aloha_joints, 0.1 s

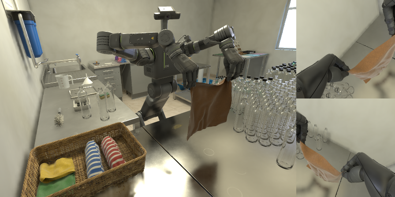R joints 133 61 -123 106 90 -56 55, 504 -275 393, 2 24 -97, 100 -9 0, 0, tips 13 42 124, 22 51 126, 2 46 125, -13 47 121, -27 49 109. L joints 111 9 -97 76 83 -65 50, 553 -66 392, 0 0 -100, -93 36 0, 0, tips 15 -49 123, 24 -53 127, 4 -50 125, -12 -47 122, -28 -48 109. Torso joints 362. Base. Camera 944 -806 604, -77 52 -38, 57 82 -4
[1.934, 0.163, -1.700, 1.331, 1.447, -1.142, 0.881, 0.00, 0.015, -0.049, 0.123, 0.024, -0.053, 0.127, 0.004, -0.050, 0.125, -0.012, -0.047, 0.122, -0.028, -0.048, 0.109, 2.320, 1.066, -2.146, 1.850, 1.569, -0.971, 0.963, 0.00, 0.013, 0.042, 0.124, 0.022, 0.051, 0.126, 0.002, 0.046, 0.125, -0.013, 0.047, 0.121, -0.027, 0.049, 0.109, 0.362, 0.000, 0.000, 0.000]

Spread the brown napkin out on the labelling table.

[1.935, 0.162, -1.700, 1.331, 1.447, -1.142, 0.880, 0.00, 0.019, -0.076, 0.109, 0.019, -0.033, 0.117, 0.005, -0.041, 0.121, -0.012, -0.047, 0.122, -0.028, -0.049, 0.109, 2.318, 1.063, -2.145, 1.852, 1.567, -0.971, 0.969, 0.00, 0.019, 0.073, 0.109, 0.019, 0.031, 0.117, 0.005, 0.039, 0.121, -0.013, 0.047, 0.122, -0.027, 0.049, 0.109, 0.362, 0.000, 0.000, 0.000]
